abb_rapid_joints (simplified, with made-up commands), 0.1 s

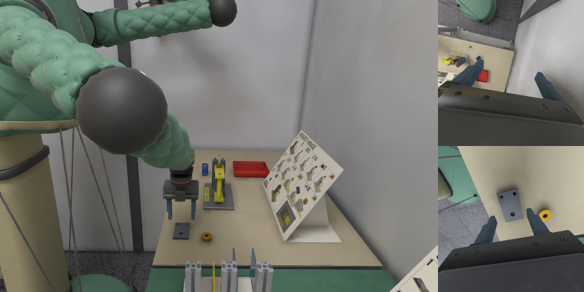R joints 76 45 -121 124 -125 64 0, 496 -166 65, 0 0 -100, 100 1 0, 64. L joints 98 -7 63 137 64 102 46, 302 575 642, 0 0 -100, 0 100 0, 110. Torso joints 864. Base. Camera 586 -992 602, 3 94 -33, 100 -2 3
T_ROB_R: MoveAbsJ [75.7,45.3,-121.1,124.1,-125.2,63.7,-0.2], v10, fine, tool0;
T_ROB_R: g_MoveTo 64.1;
T_ROB_L: MoveAbsJ [98.5,-7.3,63.4,136.8,63.8,102.3,45.8], v10, fine, tool0;
T_ROB_L: g_MoveTo 110.0;
Set_torso [864.1];
Set_base [0.0,0.0,0.0];

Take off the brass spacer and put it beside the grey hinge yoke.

T_ROB_R: MoveAbsJ [79.9,46.9,-119.9,128.3,-121.1,66.5,-0.5], v300, fine, tool0;
